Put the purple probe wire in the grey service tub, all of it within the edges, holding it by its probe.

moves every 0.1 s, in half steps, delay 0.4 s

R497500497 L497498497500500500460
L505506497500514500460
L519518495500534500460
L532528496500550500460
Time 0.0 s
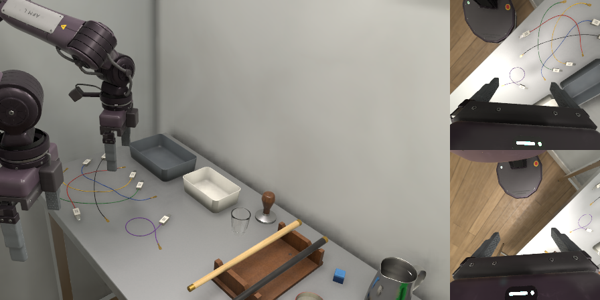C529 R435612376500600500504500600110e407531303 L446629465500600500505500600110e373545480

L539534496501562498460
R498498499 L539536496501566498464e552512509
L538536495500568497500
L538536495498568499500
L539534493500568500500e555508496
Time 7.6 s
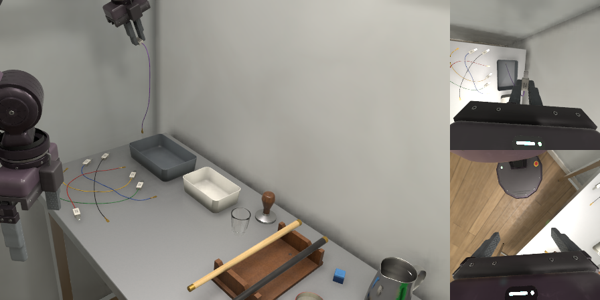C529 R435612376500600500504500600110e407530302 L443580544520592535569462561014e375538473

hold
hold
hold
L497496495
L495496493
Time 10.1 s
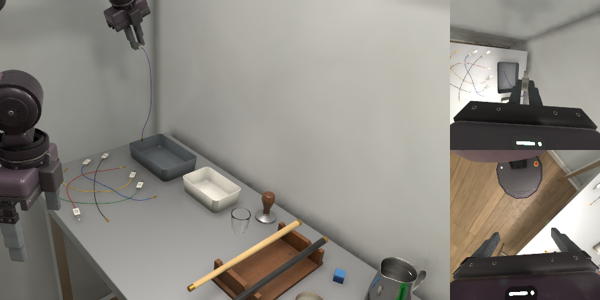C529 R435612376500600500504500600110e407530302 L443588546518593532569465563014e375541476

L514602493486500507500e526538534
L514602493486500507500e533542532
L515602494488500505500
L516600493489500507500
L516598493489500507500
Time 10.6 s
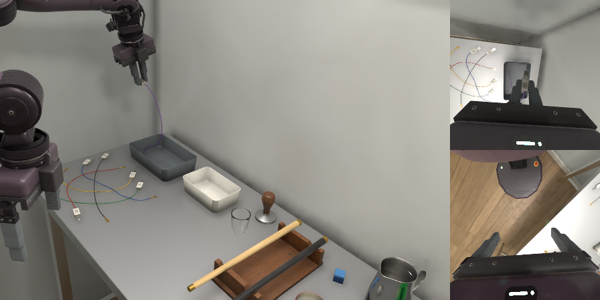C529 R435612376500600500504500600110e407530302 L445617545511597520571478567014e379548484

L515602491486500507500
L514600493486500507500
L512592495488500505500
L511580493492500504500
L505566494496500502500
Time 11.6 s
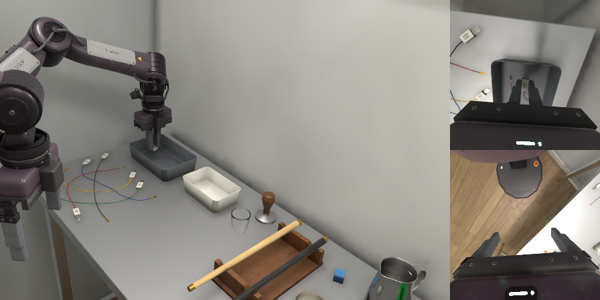C529 R435612376500600500504500600110e407531302 L453668543499600501573500569014e399572494

L498498496
hold
hold
hold
hold
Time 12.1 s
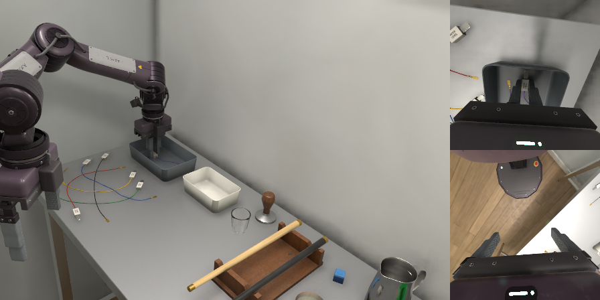C529 R435612376500600500504500600110e407531302 L453672543500600501573500569014e399574495

hold
hold
L497498497500500500515
hold
hold
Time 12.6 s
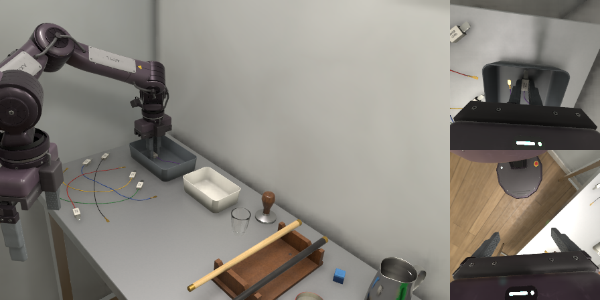C529 R435612376500600500504500600110e407531302 L453672543500600501573500569014e399574495

hold
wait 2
L497490497
L497474497
L497454497
L498436496
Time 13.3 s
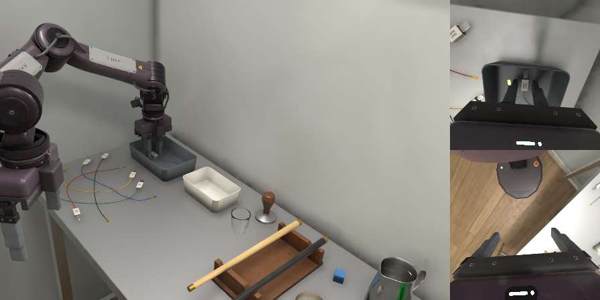C529 R435612376500600500504500600110e407531302 L453672543500600501573500569029e399574495

L499422494
L503414490
L507412485
L511414483
L510426485
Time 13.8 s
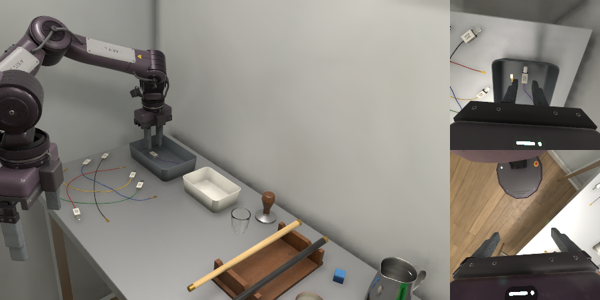C529 R435612376500600500504500600110e407531302 L454659543500600501573499569029e398568493

L506448489
L501468493
L498486496
hold
hold
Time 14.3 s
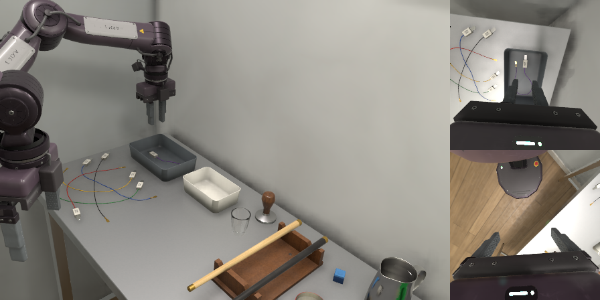C529 R435612376500600500504500600110e407531302 L457639540500600501573499569029e400558487

hold
hold
hold
hold
hold
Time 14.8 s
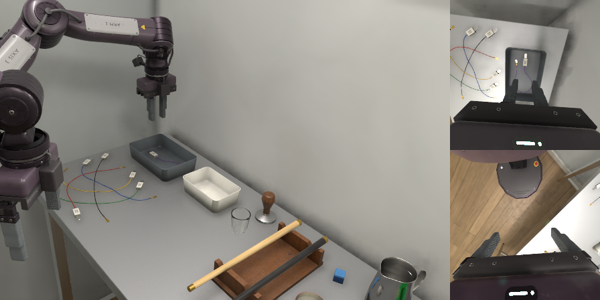C529 R435612376500600500504500600110e407531302 L457637540500600501573500569029e401558486

hold
hold
hold
hold
hold
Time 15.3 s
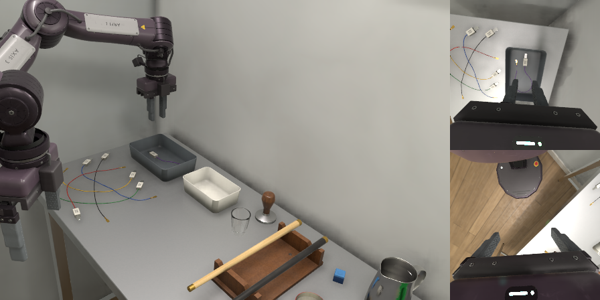C529 R435612376500600500504500600110e407531302 L457637540500600501573500569029e401558486

done
